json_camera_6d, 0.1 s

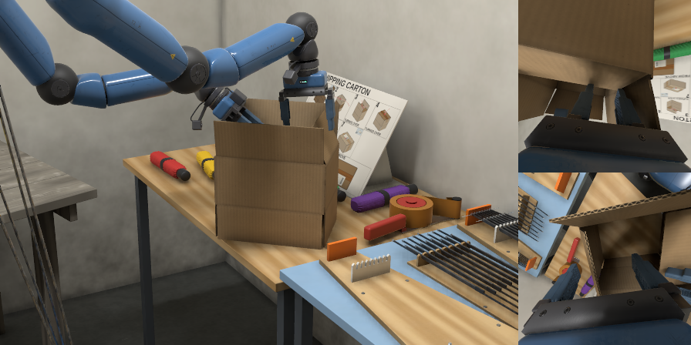R 116 -110 1890, 10 95 29, -97 2 25, 94. L 2 -100 2015, 77 63 8, 19 -34 92, 40. Base. Camera 821, 0 -94 -34
{"right": {"position": [0.116, -0.110, 1.890], "rotation": [-0.231, 0.307, -0.923, -0.968, 0.020, 0.249], "gripper": 0.094}, "left": {"position": [0.002, -0.100, 2.015], "rotation": [-0.608, 0.698, 0.378, 0.186, -0.338, 0.923], "gripper": 0.040}, "base": [0.000, 0.000, 0.000]}

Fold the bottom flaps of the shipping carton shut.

{"right": {"position": [0.098, -0.113, 1.894], "rotation": [-0.237, 0.327, -0.915, -0.971, -0.089, 0.220], "gripper": 0.094}, "left": {"position": [0.001, -0.098, 2.015], "rotation": [-0.610, 0.696, 0.379, 0.187, -0.338, 0.922], "gripper": 0.040}, "base": [0.000, 0.000, 0.000]}
